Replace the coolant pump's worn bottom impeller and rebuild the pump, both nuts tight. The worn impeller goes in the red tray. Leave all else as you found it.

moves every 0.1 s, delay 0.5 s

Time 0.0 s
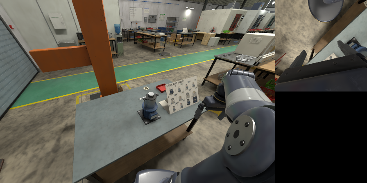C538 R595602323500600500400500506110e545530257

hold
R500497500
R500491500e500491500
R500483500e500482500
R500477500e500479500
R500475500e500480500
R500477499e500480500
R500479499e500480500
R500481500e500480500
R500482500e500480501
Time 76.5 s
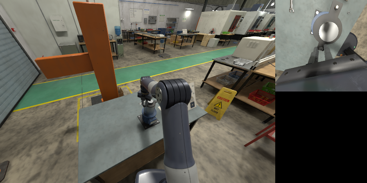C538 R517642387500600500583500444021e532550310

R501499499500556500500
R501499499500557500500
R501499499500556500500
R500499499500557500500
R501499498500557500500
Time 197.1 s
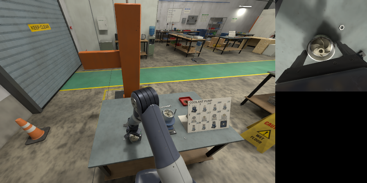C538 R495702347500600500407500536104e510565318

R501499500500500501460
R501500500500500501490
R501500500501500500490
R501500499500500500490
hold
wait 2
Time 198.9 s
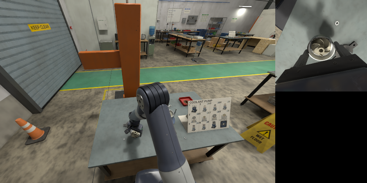C538 R499684348500600500409500542089e517553309

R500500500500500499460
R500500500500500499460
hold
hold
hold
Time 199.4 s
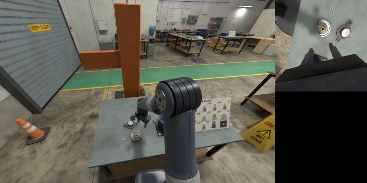C538 R511662353499600500422499562050e529542297

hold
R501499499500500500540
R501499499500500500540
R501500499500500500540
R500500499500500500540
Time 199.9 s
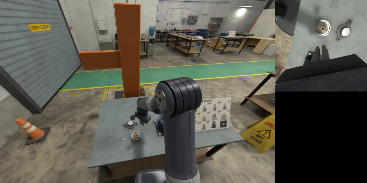C538 R511662353500600500422500562005e529542297

R500499499500500500540
R501499500500500500540
R501500500500500500540
R501500499500500500540
R501499499500500501540
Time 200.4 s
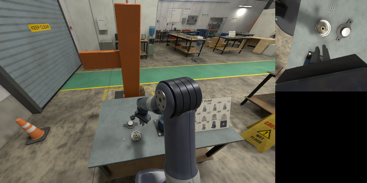C538 R511662353500600500422500562017e529542297

R501499499500500501540
R501500499500500500533
hold
R500499500
hold
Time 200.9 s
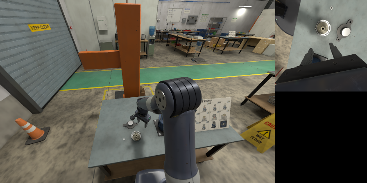C538 R511662353501600500422501562062e529542297

R500500499
R497509497500499500500
R492520495500497500500
R487531493500495500500
R483538492501494500500
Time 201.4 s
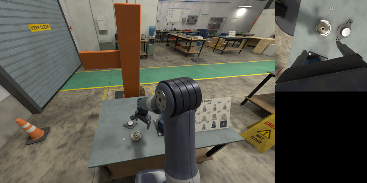C538 R511662353500600500422500562104e529542297

R484538492501494501500
R486532493500495501500
R490525494500496500500
R492519495500497500500
R496510497
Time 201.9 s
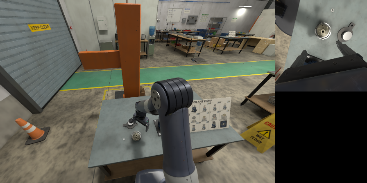C538 R509668351500600500420500560104e525546302

R499503498
hold
hold
hold
R501510500
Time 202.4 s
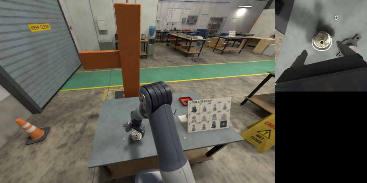C538 R500687348500600500414500552104e517555311

R500521501
R500525500
R500522500
R501515500
R501510499
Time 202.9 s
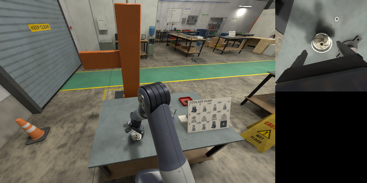C538 R500688348500600500414500551104e517555311

R501507499
R500505499
hold
hold
hold
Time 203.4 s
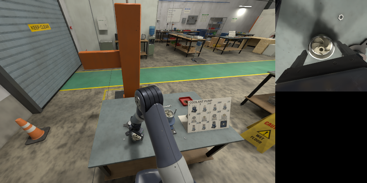C538 R500700348500600500414500552104e513563318

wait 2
R501499500501500500460
R501499500501500500460
R501500499500500500460
R501500499500500500460
R501499499500500500460
R501499499500500500490
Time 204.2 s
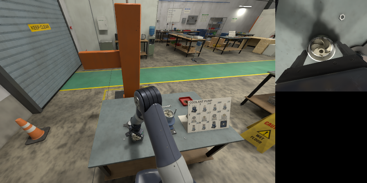C538 R500702348500600500414500552104e513565319

R501499499500500500490
R501499499500500500490
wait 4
R501485500
R502470500
R507457502500503500500
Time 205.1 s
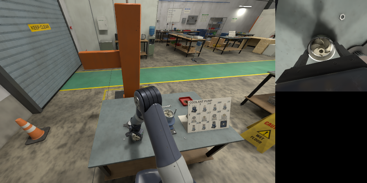C538 R500702348500600500414500551087e513565319

R514450505500507500500
R520450507500510500500
R524451508500512500500
R526452509500512500500
R527453510500512500500
R528453510500513500500
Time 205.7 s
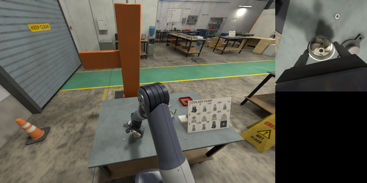C538 R502688349500600500416500554087e517557313

R528454511500513500500
R531455512500514500500
R534459513500514500500
R537462514500514500500
R540465515500515500500
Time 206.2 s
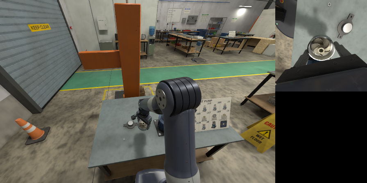C538 R515662353500600500430500572087e530543299

R543471516501515499500
R546476517501514499500
R547483517500514500500
R548489518500514500500
R545497516500512500500
